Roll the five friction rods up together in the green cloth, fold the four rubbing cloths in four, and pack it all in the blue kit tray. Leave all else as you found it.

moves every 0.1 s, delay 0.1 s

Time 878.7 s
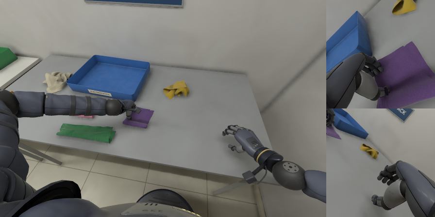C552 R571634310487591540472458586039t515520624i521574626m504574625r487575622l472577610e639561227 L451657360500600501486501401040t515480625i521425625m504426626r487426622l472423609e388566301 E510552

L467502507500499500500t498501500
L468502506
L469503506
L470502505
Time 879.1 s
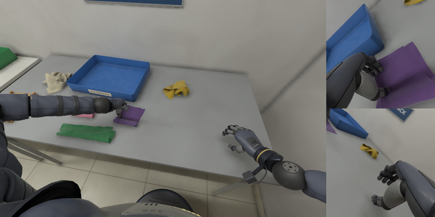C552 R571634310487591540472458586039t515520624i521574626m504574625r487575622l472577610e639561227 L438657363500600501487501401040t515481625i521425625m504426626r487426622l472423609e382564295 E510552

L471502505500499500500
L472502505m501499500
L473502505t500501499
L474502505
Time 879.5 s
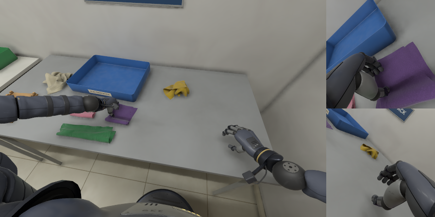C552 R571634310487591540472458586039t515520624i521574626m504574625r487575622l472577610e639561227 L426657365501600501487501401040t514481625i521425625m505425625r487426622l472423609e379563291 E510552

L476502505
L477502504499499501500i499500501m499500500
L479502504
L482502503
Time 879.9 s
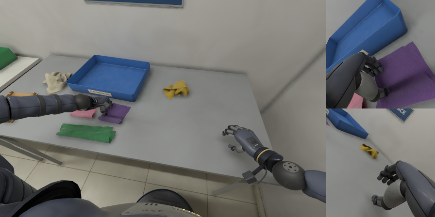C552 R571634310487591540472458586039t515520624i521574626m504574625r487575622l472577610e639561227 L416657367500600501488501401040t514481624i521426626m504426625r487426622l472423609e377561289 E510552

L488503502500500500500t500500501
hold
Li500500499
Lt501500500
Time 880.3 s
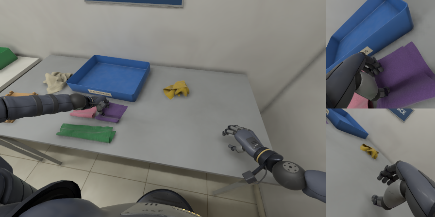C552 R571634310487591540472458586039t515520624i521574626m504574625r487575622l472577610e639561227 L413657367500600501488501401040t515481625i520426625m504426625r487426622l472423609e377561288 E510552

L500501499
L500491498i501500500
L501480498t500499500r500503500l500503500
L508469497502501500500t500493499i500503500m500502500r500505500l500505500
L516465496503501499500t500488498i500505499m500503499
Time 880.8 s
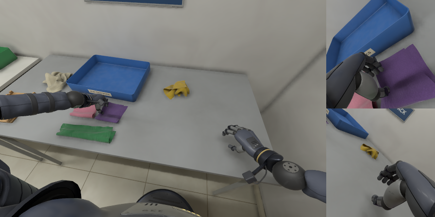C552 R571634310487591540472458586039t515520624i521574626m504574625r487575622l472577610e640561226 L415649366500600502488502401037t515479624i521427625m504426625r487428622l472426609e375558284 E510552

L526470497504502499500t500499500i500502500m500502500r500499500l501500500
L534479499505503499500t500499500i500501500m500501500r500499500l501499500e502497504
L539486499505503499500t500504501m500502501e506500510
L542488499504502499500t500497500i500501500m500501500r500502500l500501500e509501515
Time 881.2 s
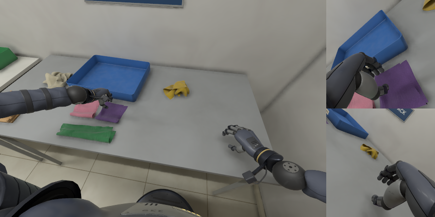C552 R571635310487591540472458586039t515520624i521574626m504574625r487575622l472577610e640561227 L428639366502600509484509402031t515475624i521429625m504428625r487429622l473427609e375557284 E510552

L542490499504502499500t500501500i500502500m500502500
L542491499504502500500t500496499r500502500l500502500
L542494500504502500500t500501500i500502500m500502500l500502500
L542495501504502499500t500497500i500501500m500501500r500502500l500503500
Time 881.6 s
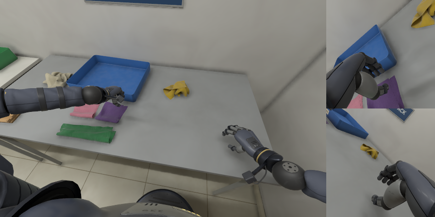C552 R571635310487591540472458586039t515520624i521574626m504574625r487575622l472577610e640561227 L447635366502599515482515403027t515473624i521431625m504431625r487431622l473429609e380559292 E510552

L542497502504502499500t500500501i500502500m500503500
L542498503504502499500t500498500i500501500m500501500r500503500l500503500e522507524
L542499504505502499500t500499500i500502500m500503500e524507524
L541501507505501499500t500498500i500501500m500501500r500504500l500503500e526511523
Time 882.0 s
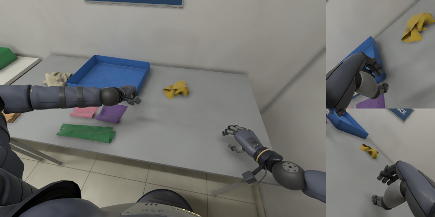C552 R571635310487591540472458586039t515520624i521574626m504574625r487575622l472577610e640561227 L465634367504598521479522405024t515472624i521433625m504433625r487434622l473432609e389563302 E510552

L541503510505501498500t500492498i500503499m500502499e528513522
L540504513505501498500t499497500i500504500m500505500r500503500l500504500e530513521
L539506515506501499500t500498501i500503501e532513520
L538507516506501499500t500500501i500502501m500504500r500503500l500503500e534514518
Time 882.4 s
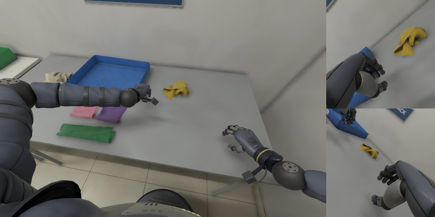C552 R571635310487591540472458586039t515520624i521574626m504574625r487575622l472577610e640561227 L483636373507596529478530407016t515468624i521437625m504438625r487437622l472436609e402568312 E510552

L537508517505501499500t500500501i500502500m500501500e533514515
L536509519505501499500t500496499i500503499m500502500r500503500l500503500e535513514
L535512520505501499500t500497500i500504500m500503500
L533512520504501499500t500496499i500502500m500501500r500502500
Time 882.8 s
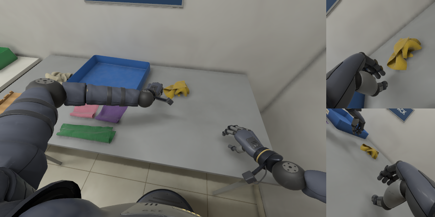C552 R571635310487591540472458586039t515520624i521574626m504574625r487575622l472577610e639561227 L499640382508593535477536410010t515465624i521440625m504440625r487441622l472439609e418574318 E510552

L525509516504500498500t501492498i500504499m500502499
L516506510503500499500t500499500i500501500m500501500
L507503504t500495498i500503499m500502499
Lt499503502i500500501m500501501
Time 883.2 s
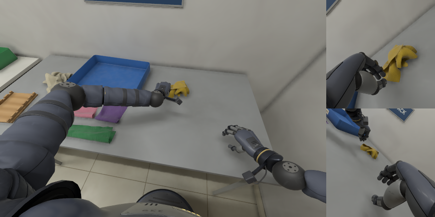C552 R571635310487591540472458586039t515520624i521574626m504574625r487575622l472577610e639561227 L507643387509592539477540411003t516461623i521443625m504442625r487442622l472440609e426578320 E510552

Lt500498500i500501500m500501500
Lt501492497i500504498m500502499
L500501501t500503500i500499500m500500501
L503502504i500498501m500499501
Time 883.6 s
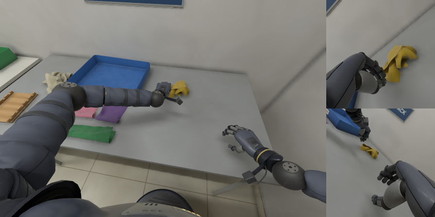C552 R571635310487591540472458586039t515520624i521574626m504574625r487575622l472577610e640561227 L507643387509592539477540411000t516458622i521445624m504444625r487442622l472440609e426578320 E510552

L506504508
L508507512
L509510515500501499500
L509513515e517506501
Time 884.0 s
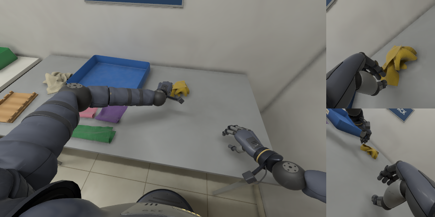C552 R571635310487591540472458586039t515520624i521574626m504574625r487575622l472577610e639561227 L510646392510592539477540411006t515464624i521443625m504442626r487442622l472440609e431580320 E510552

L508515513e518507500
L506517510501500500500e517510498
L504518508e515511497
L502515505
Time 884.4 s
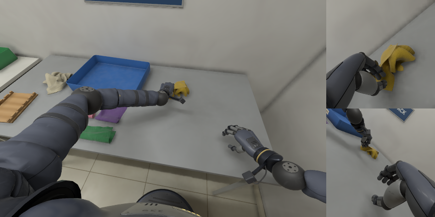C552 R571635310487591540472458586039t515520624i521574626m504574625r487575622l472577610e639561227 L513654397511591539477541412006t515464624i521443625m504442626r487442622l472440609e439584320 E510552

L501510502
L500505501
hold
hold
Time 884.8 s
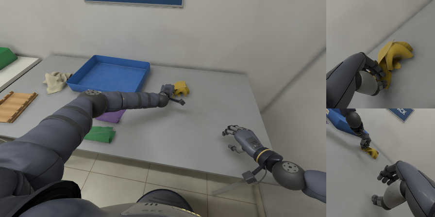C552 R571635310487591540472458586039t515520624i521574626m504574625r487575622l472577610e640561227 L513656398511591539477541412006t515464624i521443625m504442626r487442622l472440609e441586319 E510552

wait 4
L500501500
hold
hold
L500501500t500500501
L500501499
L500501495t500501501
L500501490499500500500
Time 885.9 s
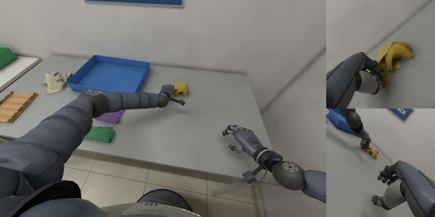C552 R571635310487591540472458586039t515520624i521574626m504574625r487575622l472577610e639561227 L513657397510591539477541412004t515462624i521443625m504442626r487442622l472440609e440586319 E510552

L501501487
L501501485499500500500t500503501
L500501483499500501500t500504501
L500501482499500501500
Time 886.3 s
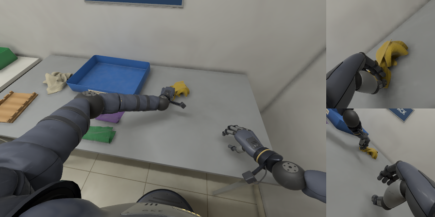C552 R571635310487591540472458586039t515520624i521574626m504574625r487575622l472577610e639561227 L513657390510592538477539411004t515461624i521443625m504442626r487442622l472440609e437587318 E510552

L501501481498500500500t500505501
L501501481
L501501480498500501500t500506501
L500502478
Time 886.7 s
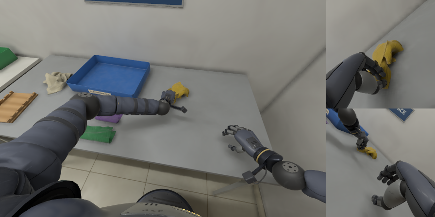C552 R571635310487591540472458586039t515520624i521574626m504574625r487575622l472577610e640561227 L514657382510593536477537410005t515463624i521443625m504442626r487442622l472440609e434588318 E510552

L500502477498500501500
L501502476t500505501
L501501476498500500500
L501501475498500500500t500506501
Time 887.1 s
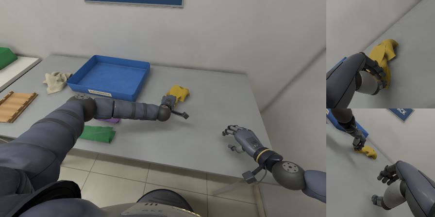C552 R571635310487591540472458586039t515520624i521574626m504574625r487575622l472577610e640561227 L514657372509594534477535409006t515463624i521443625m504442626r487442622l472440609e431589316 E510552

L501501474498500501500
L501501474498500501500
L501501474498500501500
L501500473498500501500
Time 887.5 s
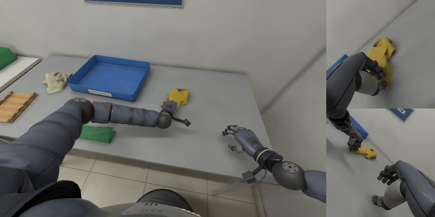C552 R571635310487591540472458586039t515520624i521574626m504574625r487575622l472577610e639561227 L515656361508595531476532408007t515465624i521443625m504442626r487442622l472440609e429591315 E510552

L501500473498500500500t500503501
L501500473498500500500
L501500473498500501500
L501499473498500501500t500501501
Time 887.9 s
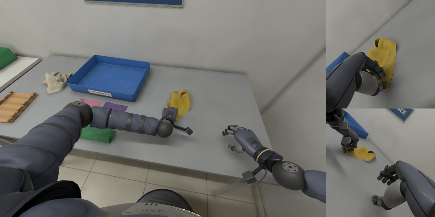C552 R571635310487591540472458586039t515520624i521574626m504574625r487575622l472577610e640561227 L515656349508596529476530408009t515466625i521443625m504442626r487442622l472440609e428594312 E510552

L502499473498500501500t500500501
L501500473498500500500t501499500
L501501473498500500500t500497499
L501501474498500501500
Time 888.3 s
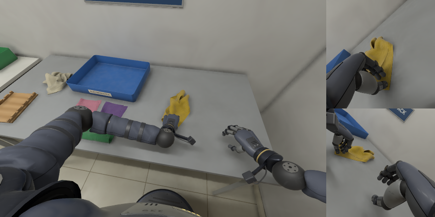C552 R571635310487591540472458586039t515520624i521574626m504574625r487575622l472577610e639561227 L516656337507596526476527407008t515465625i521443625m504442626r487442622l472440609e428598310 E510552

L502500474
L502499475498500500500
L501500475498500500500
L501501475498500501500
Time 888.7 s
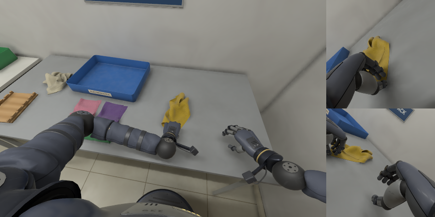C552 R571635310487591540472458586039t515520624i521574626m504574625r487575622l472577610e639561227 L516656326507597523476524406006t515464625i521443625m504442626r487442622l472440609e429602308 E510552

L501502475
L501502476498500501500
L501502477
L501502478498500500500
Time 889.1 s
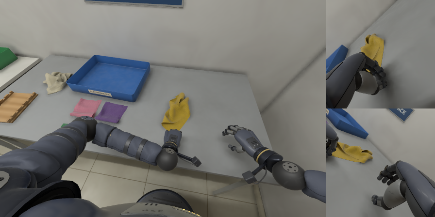C552 R571635310487591540472458586039t515520624i521574626m504574625r487575622l472577610e639561227 L517657315505598521476522405005t515463624i521443625m504442626r487442622l472440609e431606305 E510552

L501502478
L500500480499500501500t501502500
L501499481499500501500
L501499483498500500500
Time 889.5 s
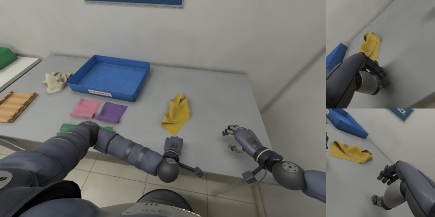C552 R571635310487591540472458586039t515520624i521574626m504574625r487575622l472577610e640561227 L517657306505598519476520405006t515464624i521443625m504442626r487442622l472440609e433610302 E510552

L501500484
L500501484
L500502485499500501500
L501502488
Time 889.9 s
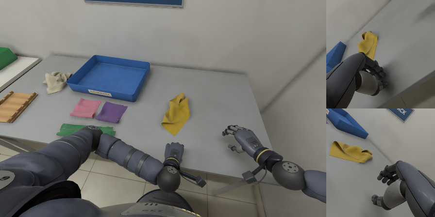C552 R571635310487591540472458586039t515520624i521574626m504574625r487575622l472577610e640561227 L518657299505598517476518405006t516463624i521443625m504442626r487442622l472440609e435612299 E510552

L500502493t499500501
L500501497
Lt499503501
hold
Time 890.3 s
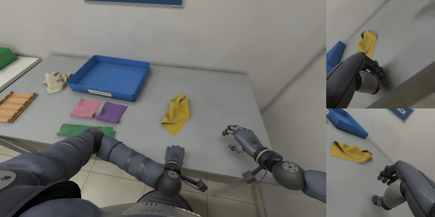C552 R571635310487591540472458586039t515520624i521574626m504574625r487575622l472577610e639561227 L518657297504598517476517405003t515461624i521443625m504442626r487442622l472440609e436613298 E510552

L499500501t500505501
L500491502
L500483507t500505501
L500483520497500500500t500501500e496487513
L499489532495499501500t500499500e492483516
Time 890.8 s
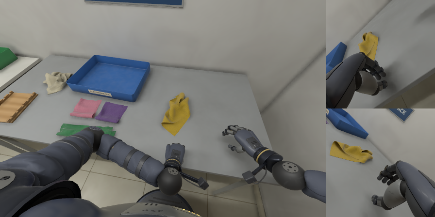C552 R571635310487591540472458586039t515520624i521574626m504574625r487575622l472577610e639561227 L518652301504599515476516404008t515466625i521443625m504442626r487442622l472440609e435611301 E510552

L498493539495499501500e490483514
L498496540495499501500e489484512
L497497539496499501500t500499500e490485510
L497498539496499501500e492486509
